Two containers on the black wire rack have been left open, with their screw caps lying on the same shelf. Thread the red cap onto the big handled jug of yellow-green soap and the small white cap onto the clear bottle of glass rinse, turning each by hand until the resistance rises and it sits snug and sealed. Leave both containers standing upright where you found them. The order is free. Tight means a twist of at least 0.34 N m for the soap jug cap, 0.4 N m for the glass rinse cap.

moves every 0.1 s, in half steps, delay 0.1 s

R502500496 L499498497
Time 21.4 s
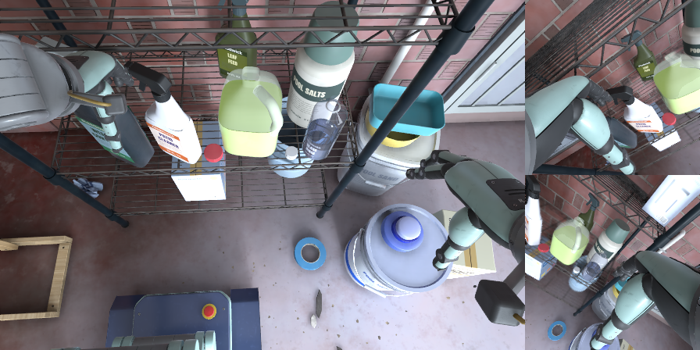C567 R555597277500600499495501600096t515488623i521606624m504606625r487607622e574540170 L448604321500600500506500400096t515512623i521394624m504394625r487393622e371575275

R502498496m500498500
Ri498500500m500481499r500489501
Ri496500500m500456485r500458494
Ri495500500m502444462r502436467
Rm502458456r503448447
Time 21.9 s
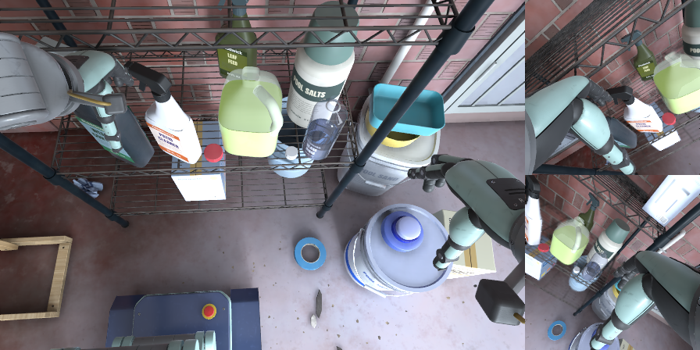C567 R555597277500600499495501600087t515488623i518605624m504574618r487579621e574540170 L448604321500600500506500400096t515512623i521394624m504394625r487393622e371575275

Ri498500500m502481468r502476456
Rr501496478
Rm500498493r500499493
Ri499500500m500500495r500500495
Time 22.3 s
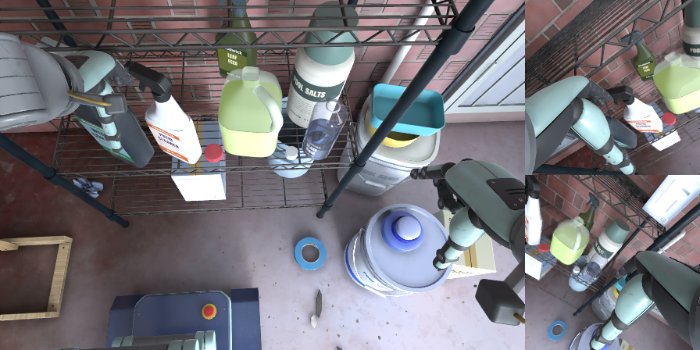C567 R555597277500600499495501600072t515488623i516605624m506544579r490540571e574540170 L448604321500600500506500400096t515512623i521394624m504394625r487393622e371575275

R491510505503496497500t500503501i499496501
R477526518508490493500t500507501i500493501
R461544533511482490500t500510501i500490501
R452556544515478487500t500511500i500490500
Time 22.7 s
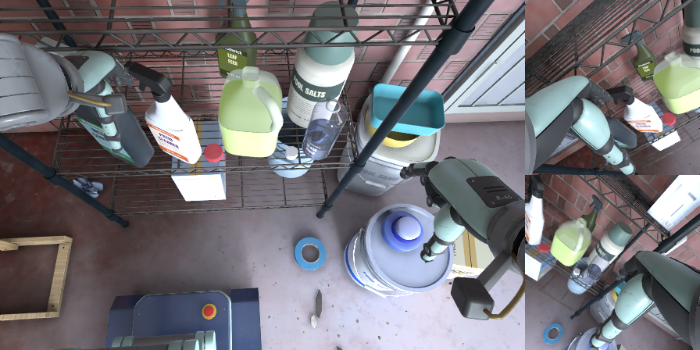C567 R552601280503600503491498600064t515493624i515599625m506544574r490540566e575540173 L448604321500600500505500400096t515512623i521394624m504394625r487393622e371575275

R445564550518474484500t500510500i500490500
R443566549521474483500t500510500i500490500
R443566549520474485500t500511500i500489500
R445566550520474485500t500512500i500489500
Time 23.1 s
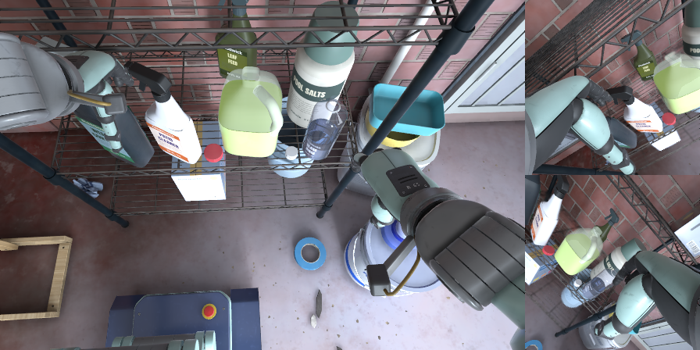C567 R541614292512598516472488595045t515505624i515586625m506544574r490540566e581545187 L448604321500600500505500400096t515512623i521394624m504394625r487393622e371575275

R447568551519474482500t500512500i500489500
R449568551519474482500t500511500i500489500
R449568551521474483500t500509500i500489500
R447568551521474483500t500508500i500489500e482700569
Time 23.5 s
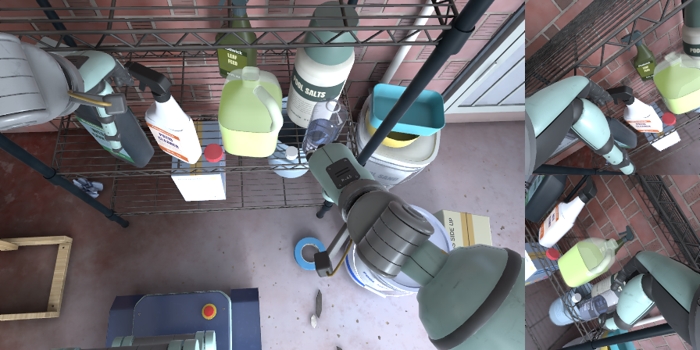C567 R529628305519593531452481586024t515519624i515573625m506544574r490540566e587571204 L448604321500600500505500400096t515512623i521394624m504394625r487393622e371575275

R445568550519474482500t500509500i500490500e462682566
R441568553519472482500t500509500i500495500e453650562
R440568550521472483500t500503500i500497500e448624553
R438568547523470484500t500504500
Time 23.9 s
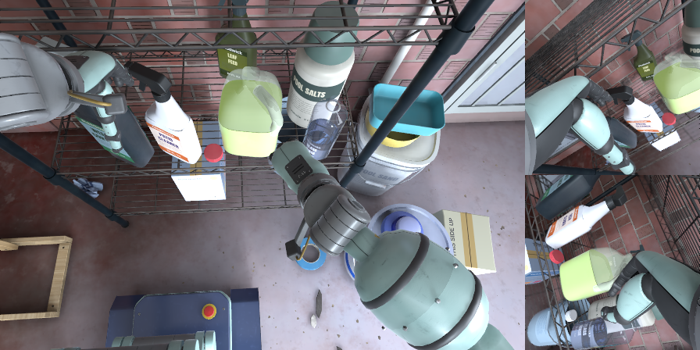C567 R517642317522585548434477571009t515529624i515563625m506544574r490540566e583604216 L448604321500600500506500400096t515512623i521394624m504394625r487393622e371575275

R433570538523468482500t500503499i501495499r500500499
R430568530525466478500t501512497i502487496m500500497r500500497
R427568526526464477500t499500500i500499500m501500500r501500500
R428568525526462477500t500498501i499504501m500500501r500500501
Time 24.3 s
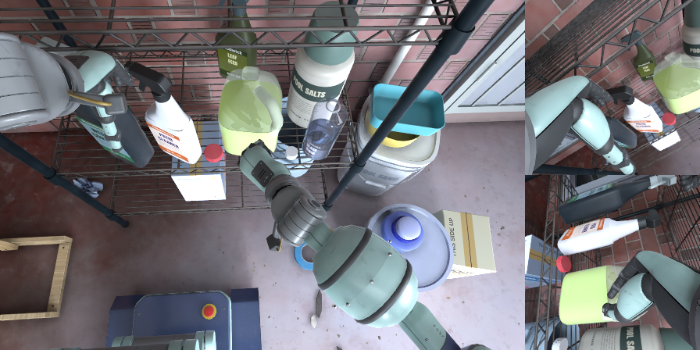C567 R503657326520572566416478550000t516536623i517555623m506544573r490540565e573622222 L448604321500600500505500400096t515512623i521394624m504394625r487393622e371575275

R428570525526462477500
R428570525526462477500
R428568525525462478500
R430566524525464478500
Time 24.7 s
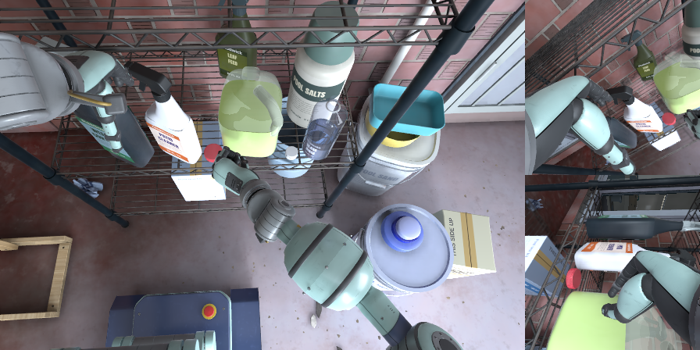C567 R487671332510555583403487521006t515532624i516561625m506544575r490540566e563632228 L448604321500600500505500400096t515512623i521394624m504394625r487393622e371575275

R436560520522468479500
R446550518519472482500
R466530511511482490500
R486512502504492495500
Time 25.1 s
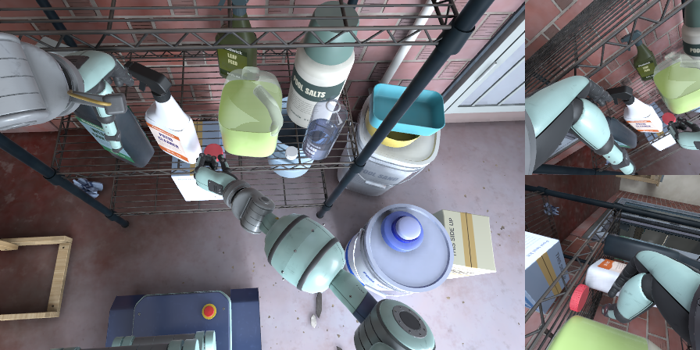C567 R474682338498541591400499498006t515532624i516561625m506544575r490540566e554636237 L448604321500600500505500400096t515512623i521394624m504394625r487393622e371575275

hold
hold
hold
hold
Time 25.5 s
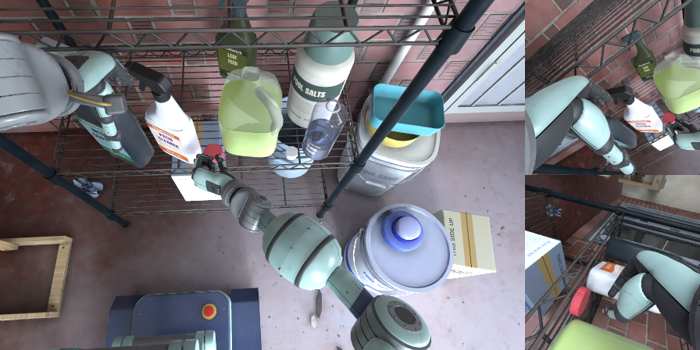C567 R473683338496541591400500496006t515532624i516561625m506544575r490540566e553636238 L448604321500600500505500400096t515512623i521394624m504394625r487393622e371575275

hold
R500498496
hold
hold
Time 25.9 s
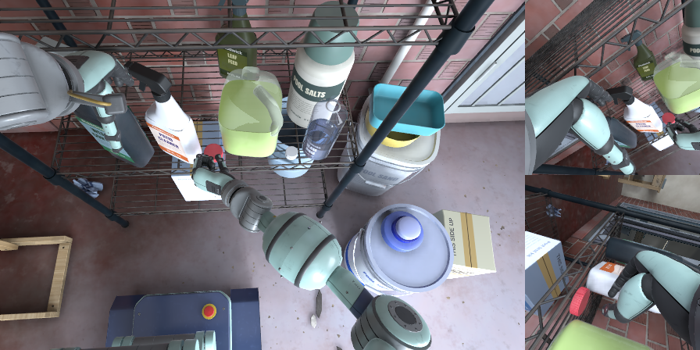C567 R473683338496541591400500496006t515532624i516561625m506544575r490540566e553636238 L448604321500600500505500400096t515512623i521394624m504394625r487393622e371575275

R500502500502498501500
R499518517502492501500
R499534532500488500500
R502538536500488500500
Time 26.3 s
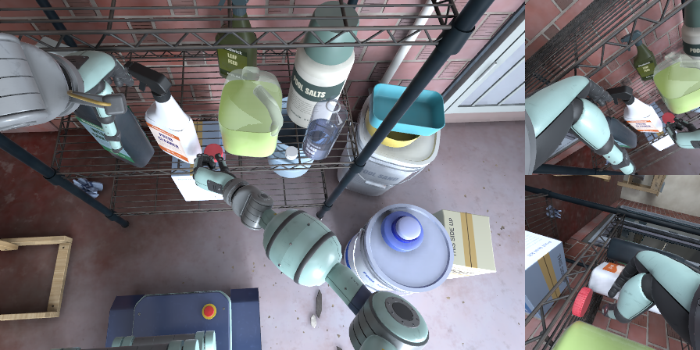C567 R473686340493540591400500492006t515532624i516561625m506544575r490540566e552635240 L448604321500600500505500400096t515512623i521394624m504394625r487393622e371575275

R500534524500492500500
R501526512500496500500
R499516502
R504508491
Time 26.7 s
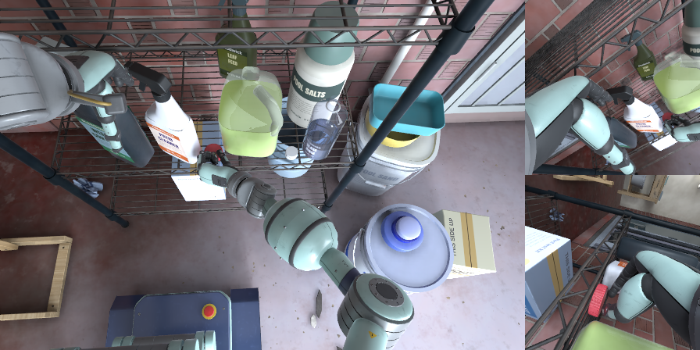C567 R473693345488540591401500487006t515532624i516561625m506544575r490540566e547634246 L448604321500600500505500400096t515512623i521394624m504394625r487393622e371575275

R508502482
R514500473i500501500
R518500471
R515500472
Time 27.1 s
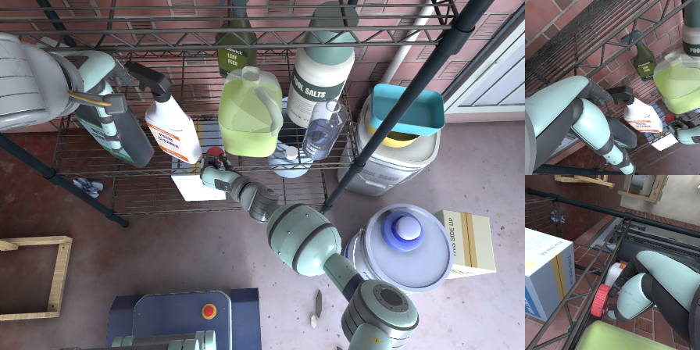C567 R475693342488540591401500487006t515532624i515561625m506544575r490540566e549635244 L448604321500600500505500400096t515512623i521394624m504394625r487393622e371575275

R512500477
R507500484
R503500493i500501501
hold
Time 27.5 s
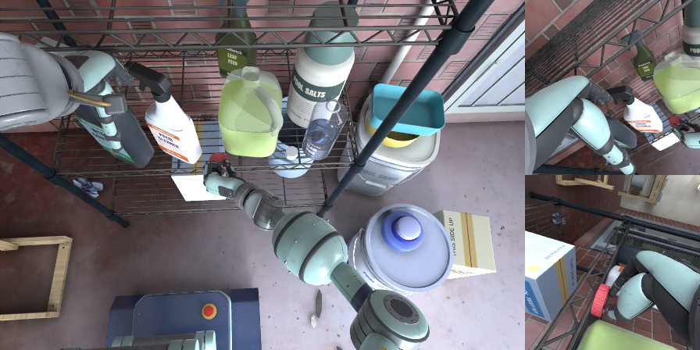C567 R477693338488540591401500487006t515532624i515562625m506544575r490540566e552635240 L448604321500600500506500400096t515512623i521394624m504394625r487393622e371575275

hold
Rt501500500
R497494501t501496500i499504500
R497488503t501491500i499509500
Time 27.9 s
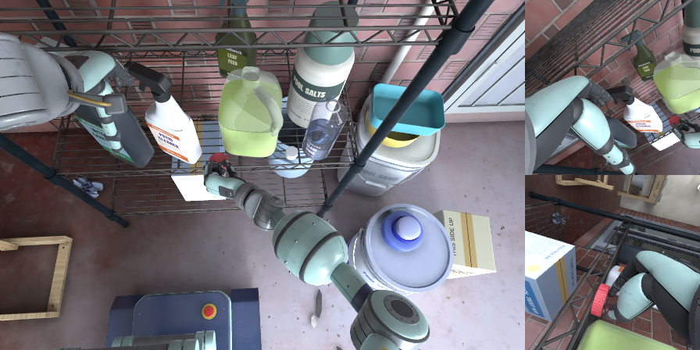C567 R477693338488540591401500487006t515532624i515562626m506544575r490540566e552635240 L448604321500600500505500400096t515512623i521394624m504394625r487393622e371575275

R497488503t501487500i499513499
R498496499t500489500i500511499
R499512497t499490500i500510500
R499524497t499490500i500509500
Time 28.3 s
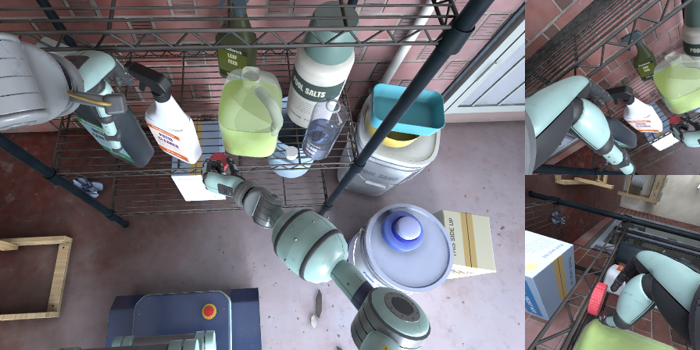C567 R477692339488540591401500487025t516520624i515575625m506544575r490540566e552634241 L448604321500600500505500400096t515512623i521394624m504394625r487393622e371575275

R499524497t500490500i500509500
R499516497t500493500i500507500
R499506497i500504500
hold
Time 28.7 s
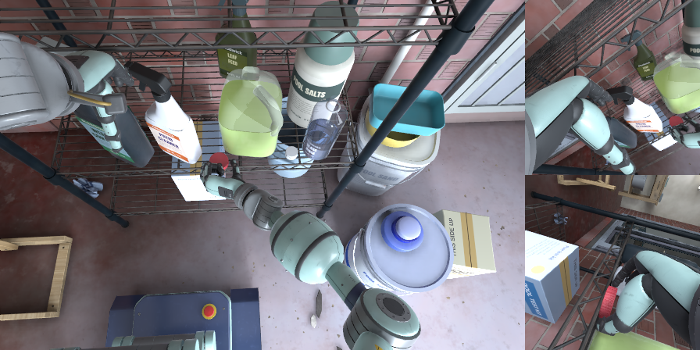C567 R477697339488540591401500487040t515509624i515585625m506544575r490540566e550637241 L448604321500600500505500400096t515512623i521394624m504394625r487393622e371575275

hold
hold
Rt500502500i500498500
Rt500506500i500495500
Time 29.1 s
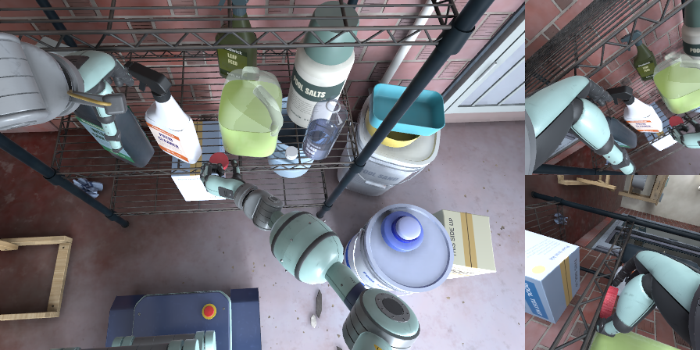C567 R477697339488540591401500487041t515508624i515586625m506544575r490540566e550637241 L448604321500600500505500400096t515512623i521394624m504394625r487393622e371575275

Rt500505500i500495500
Rt500504500i500495500
Rt500503500i500495500
Rt500503500i500495500
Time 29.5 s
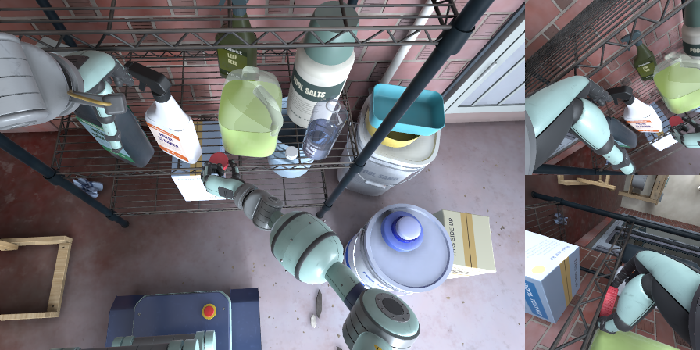C567 R477697339488540591401500487033t515514624i515580625m506544575r490540566e550637241 L448604321500600500505500400096t515512623i521394624m504394625r487393622e371575275

Rt500503500i500495500
Rt500504500i500495500
Rt501505499i501494499m500500499r500500499
Rt502517497i502484497m500500497r500500497
Rt502527494i503474493
Rt502529493i503473492m500500497r500500497
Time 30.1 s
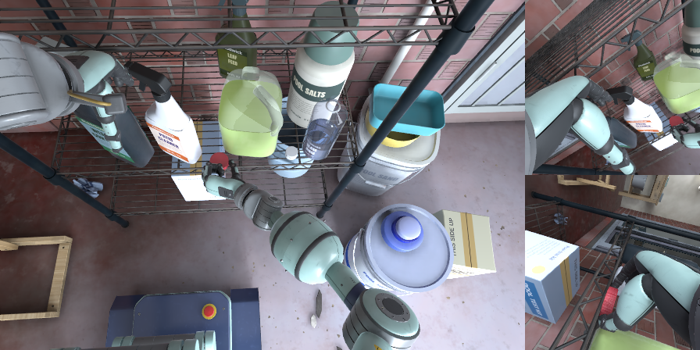C567 R477697339488540591401500487028t515516624i515575625m506544573r490540565e550637241 L448604321500600500505500400096t515512623i521394624m504394625r487393622e371575275

R500494496t502530493i503471492m500500497r500500497
R499472493m500500497
R500444491500502500500i504472492m500500497r500500497
R500416491500508500500t502530492m500500497r500501497
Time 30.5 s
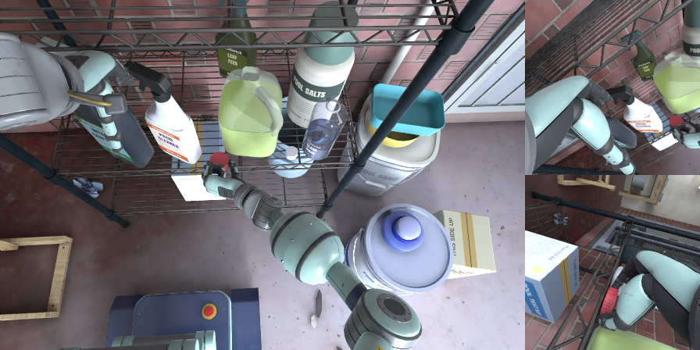C567 R477695339488540591401500487027t515517624i514574625m506544569r490540561e551636241 L448604321500600500505500400096t515512623i521394624m504394625r487393622e371575275

R496400494500512500500
R494392495500516500500m500500497r500501497
R493390497500516500500
R494392495499518502500m500500497r500501498
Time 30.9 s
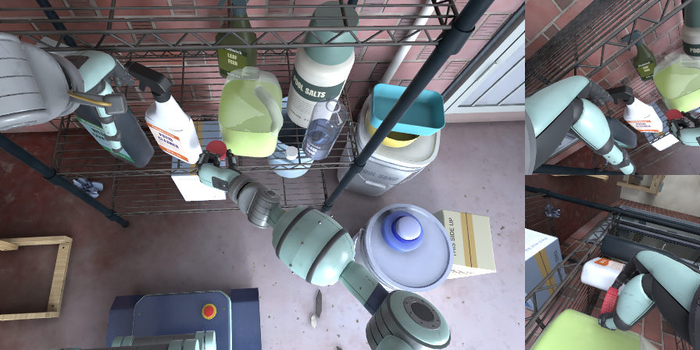C567 R477675338496540591400500495027t515517624i514574625m506544566r490541558e558630240 L448604321500600500505500400096t515512623i521394624m504394625r487393622e371575275

R496390498500518500500
R497392501500518500500
R505392509500518500500m500501499r500501499
R521404527500520500500
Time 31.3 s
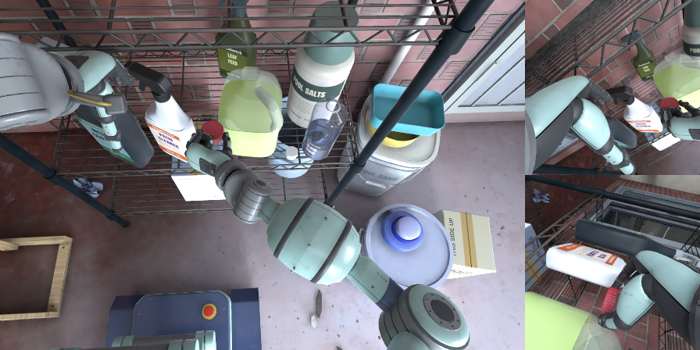C567 R476653338508541591400500508027t515517624i514574625m506544563r490542556e561624242 L448604321500600500506500400096t515512623i521394624m504394625r487393622e371575275

R537414545502524501500
R547426556502524501500
R551434562500522500500
R559450570500518500500
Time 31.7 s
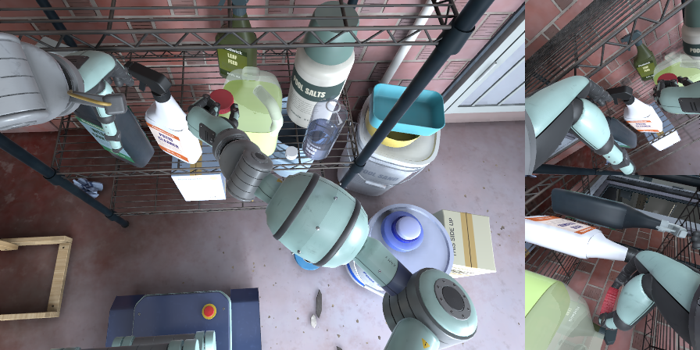C567 R483635347522540589403500524027t515517624i514574625m506545563r490543555e561617248 L448604321500600500505500400096t515512623i521394624m504394625r487393622e371575275

R559468568500512500500
R547486552500506500500
R530496531
R516500514
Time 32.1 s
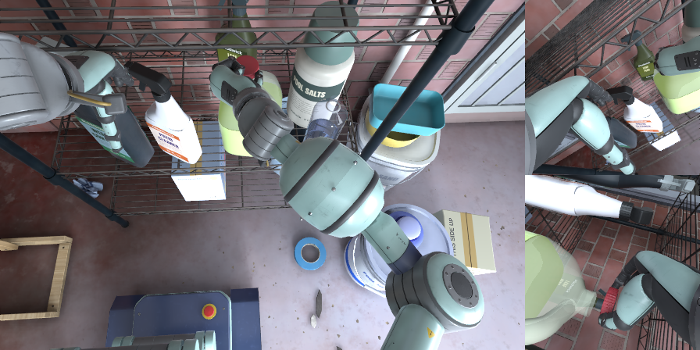C567 R495628361531541586406500533027t515517624i514574625m506545563r490543555e560611252 L448604321500600500505500400096t515512623i521394624m504394625r487393622e371575275

R510500507
R505498502
hold
hold
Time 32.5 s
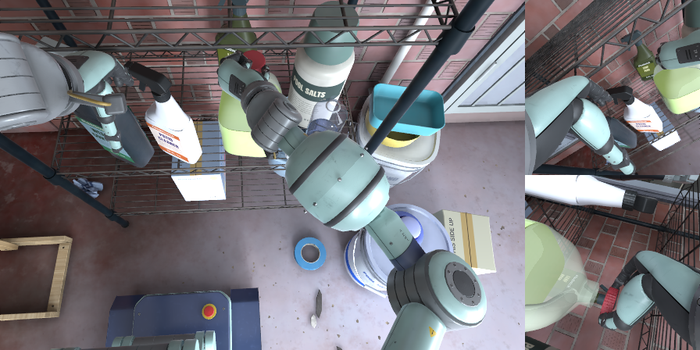C567 R498628364531541586406500533027t515517624i514574625m506545563r490543555e560611252 L448604321500600500505500400096t515512623i521394624m504394625r487393622e371575275

Rt501530492
R499500497500498500500
R495500496500484500500
R494498493500472500500
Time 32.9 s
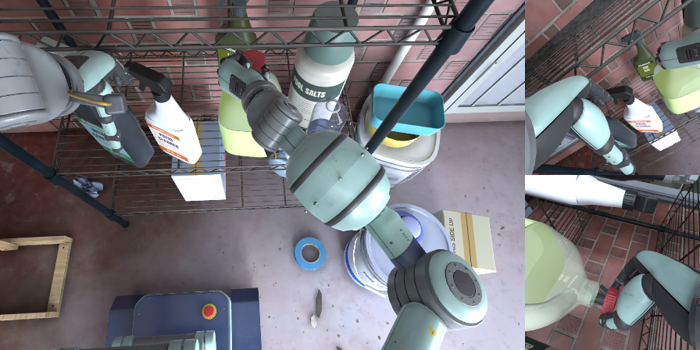C567 R497628364529541586405500532027t514517624i514574625m506545563r490543555e560610252 L448604321500600500506500400096t515512623i521394624m504394625r487393622e371575275

R497496492502474501500
R500498496502482501500
R500500496500486500500
R500498496500488500500
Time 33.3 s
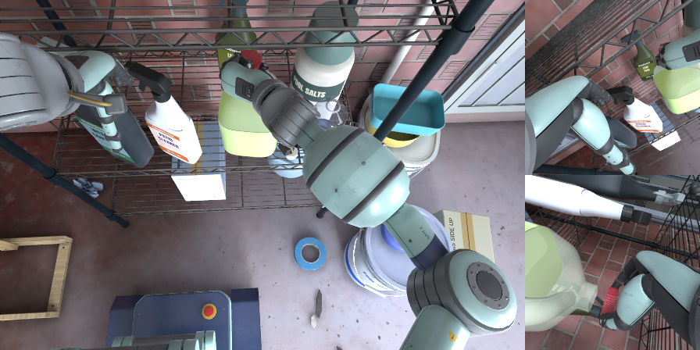C567 R497628363514540590401500516027t514517624i514574625m506545563r490543555e564604251 L448604321500600500505500400096t515512623i521394624m504394625r487393622e371575275

R501498494500488500500
R497500492498488499500
R495500491498486499500
R497500492500488500500
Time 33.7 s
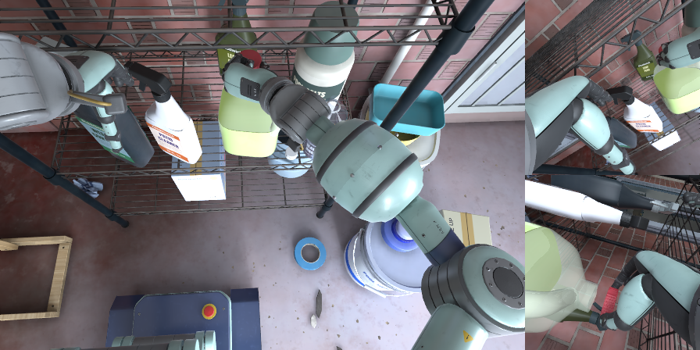C567 R496628363506541591400500507027t514517624i514574625m506545563r490543555e566598252 L448604321500600500505500400096t515512623i521394624m504394625r487393622e371575275

R503498493500490500500e490474517
R500498491500488500500e489488515
R500496496500488500500e484508517
R501498498500484500500
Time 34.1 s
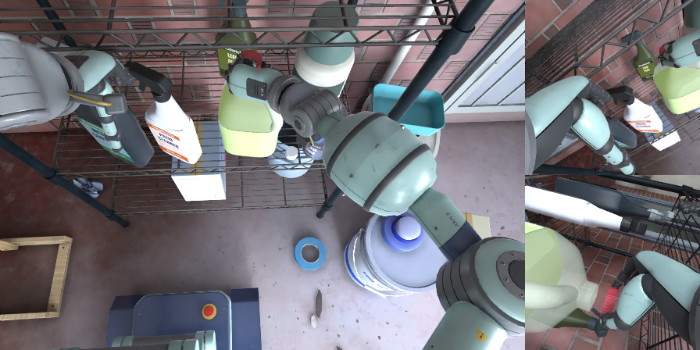C567 R497628363498541591400500498027t514517624i514574625m506545563r490543555e567591252 L448604321500600500505500400096t515512623i521394624m504394625r487393622e371575275

R502500496500478500500
R503502493500474500500
R502498495502472501500
R503498497502472501500
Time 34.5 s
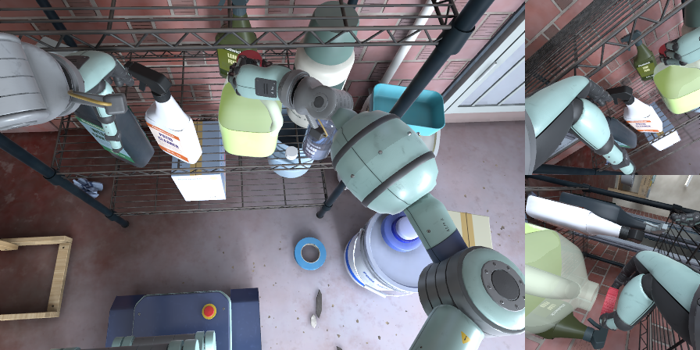C567 R498628363484541590402500482027t514517624i514574625m506545563r490543555e565599251 L448604321500600500505500400096t515512623i521394624m504394625r487393622e371575275

R505500498500468500500e458526534
R505498498500470500500
hold
hold
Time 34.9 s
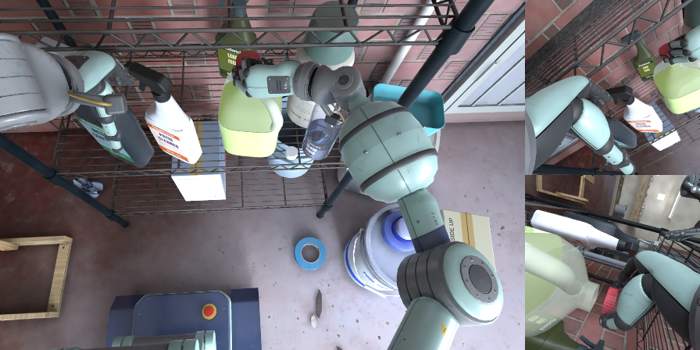C567 R498628363465541585407500462027t514517624i514574625m506545563r490543555e561604254 L448604321500600500505500400096t515512623i521394624m504394625r487393622e371575275

hold
hold
hold
R507510490509500510500
R514520482517500521500
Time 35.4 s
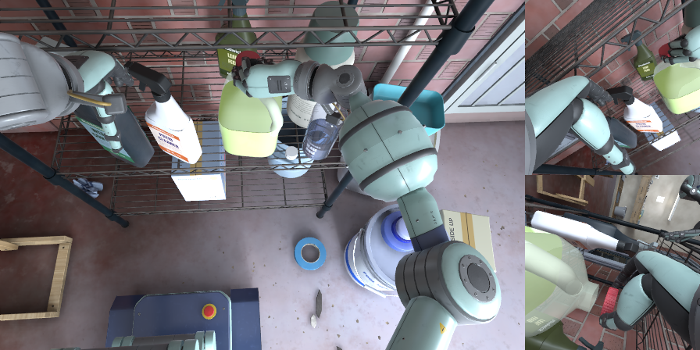C567 R498628363465541585407500462027t514517624i514574625m506545563r490543555e561604254 L448604321500600500505500400096t515512623i521394624m504394625r487393622e371575275

R515526485519500522500
R508518493514500517500e468556499
R496512498507500510500e465540510
R492506503502500501500e468522518
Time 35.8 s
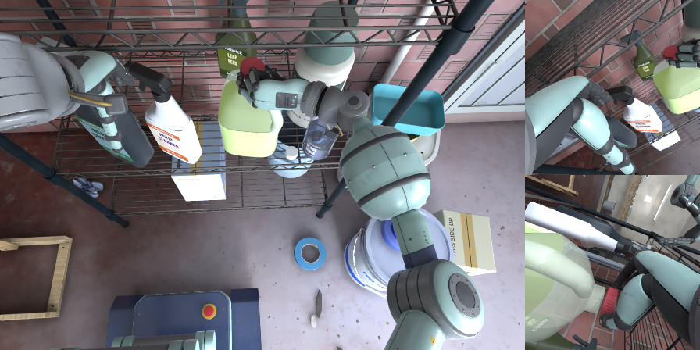C567 R500632361460526588408491461027t514517624i514574625m506545563r490543555e560615250 L448604321500600500505500400096t515512623i521394624m504394625r487393622e371575275

R492502503495500491500e475500526
R496500498488500484500
R499500497483500479500
R499502497485500480500
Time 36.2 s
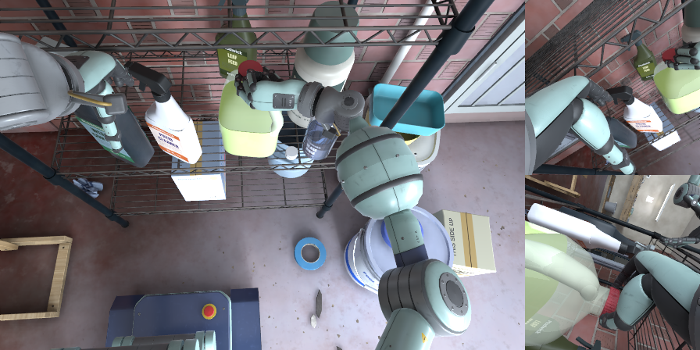C567 R499634362462531587408494461027t513517624i514574625m506545563r490543555e559615251 L448604321500600500505500400096t515512623i521394624m504394625r487393622e371575275

R499504497490500489500t504530492
R500504496
R499504497
R498502499
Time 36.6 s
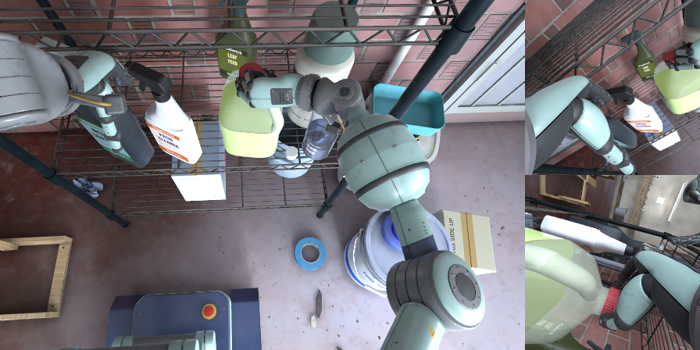C567 R499635361465541584408500462027t514517624i514574625m506545563r490543555e560611252 L448604321500600500505500400096t515512623i521394624m504394625r487393622e371575275

hold
hold
R495500498501514498500
R493502497501528498500
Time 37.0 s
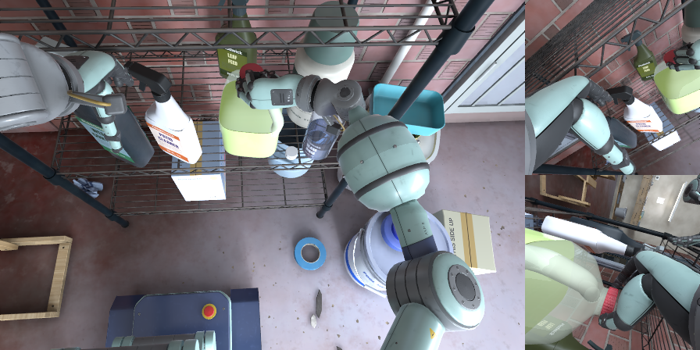C567 R499635361465541584408500462028t514517624i514574625m506545563r490543555e560611252 L448604321500600500505500400096t515512623i521394624m504394625r487393622e371575275

R491502496500536500500
R490502498498540499500
R492500499500538500500
R493498497500528500500
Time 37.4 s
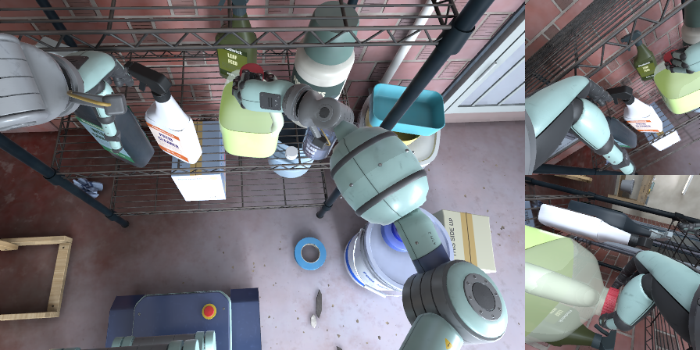C567 R499636361486541590401500484028t514517624i514574625m506545563r490543555e565607249 L448604321500600500505500400096t515512623i521394624m504394625r487393622e371575275

R494498495500516500500
R494500495500512500500
R493502492498512499500
R493502492498512499500e485506515
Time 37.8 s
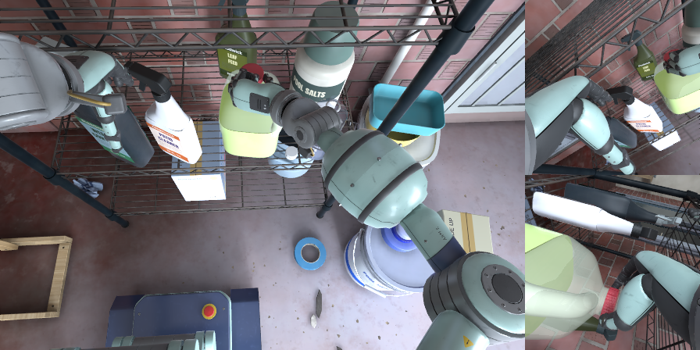C567 R498636361499540591400500499027t514517624i514574625m506545563r490543555e567599250 L448604321500600500506500400096t515512623i521394624m504394625r487393622e371575275

R491502496500512500500e481522513
R491502496500512500500e479530513
R495502498500514500500
R494502499500522500500
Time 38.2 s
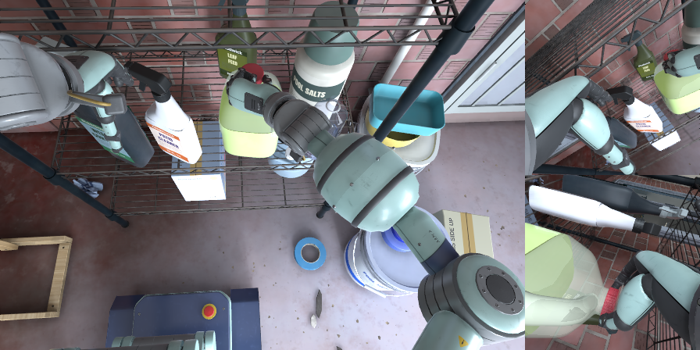C567 R498635361507541591400500508027t514517624i514574625m506545563r490543555e566603249 L448604321500600500505500400096t515512623i521394624m504394625r487393622e371575275

R492502499500534500500
R491502500499542502500e438590512
R493504501499548502500e424586519
R493504501498552499500
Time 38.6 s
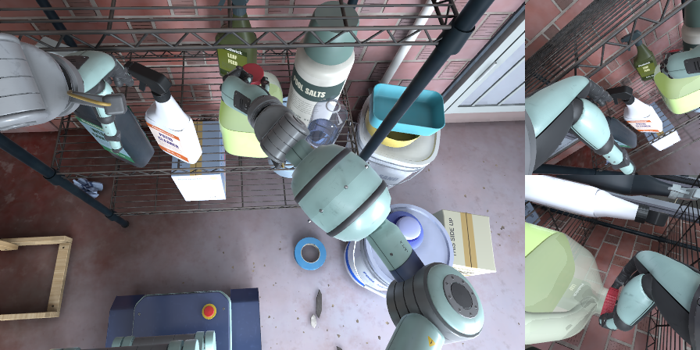C567 R497635362526541588404500529027t514517624i514574625m506545563r490543555e560617249 L448604321500600500506500400096t515512623i521394624m504394625r487393622e371575275

R494504504498556499500
R496504505498558499500
R496504505499558497500
R498506505499558497500
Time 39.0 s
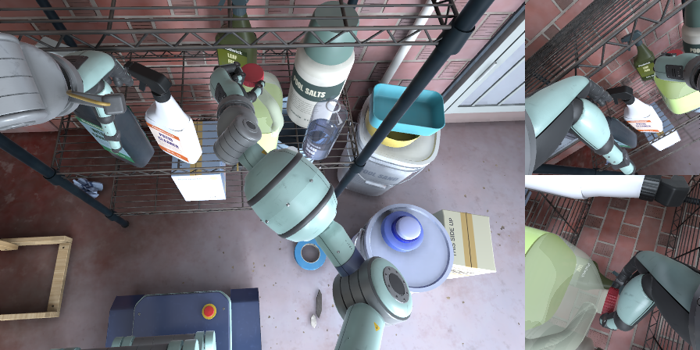C567 R496635362557541571422499562027t513518624i514575625m506545563r490543555e543630254 L447604321500600500506500400096t515512623i521394624m504394625r487393622e371575275

R499506506498556499500
R500506504498554499500
R503506503498548499500
R504506502496538498500t504527493i505470492
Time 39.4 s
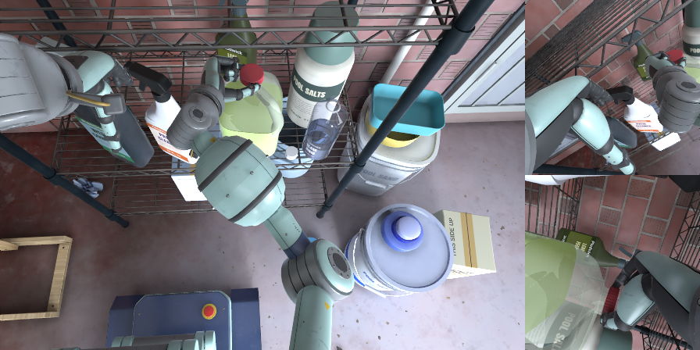C567 R496635363580541544452499588026t513519624i514576625m506545563r490543555e524633261 L447604321500600500506500400096t515512623i521394624m504394625r487393622e371575275

R505504498496522498500
hold
hold
R502502496t503520496i503476495
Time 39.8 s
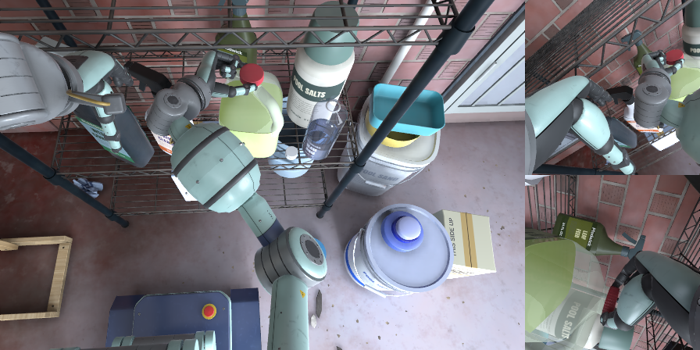C567 R496635363586541530468499595026t513520624i514577625m506545563r490543555e515631265 L447604321500600500505500400096t515512623i521394624m504394625r487393622e371575275

R499498497498498499500t501507499i501492499
R499498497498496499500t500499500i500501500
R500498496498494499500
R500498496498490499500t500499500i500501500
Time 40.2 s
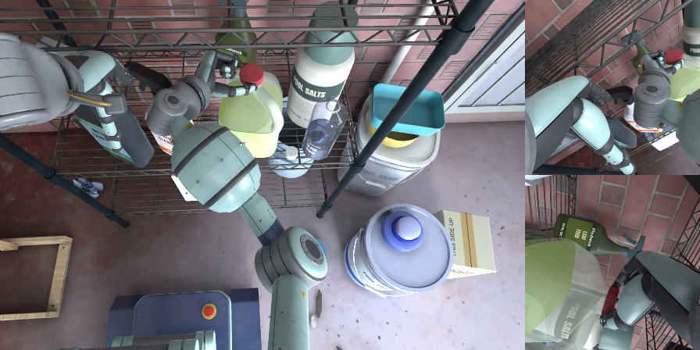C567 R496635363586541531467499594028t513518624i514578625m506545563r490543555e515631265 L448604321500600500505500400096t515512623i521394624m504394625r487393622e371575275

R500498496500484500500
R503496493500472500500t500498500i500502500
R507498490500456500500t501492500i501506500m500499503r500499503
R511498490500438500500t501490500i501507500m500499506r500499505
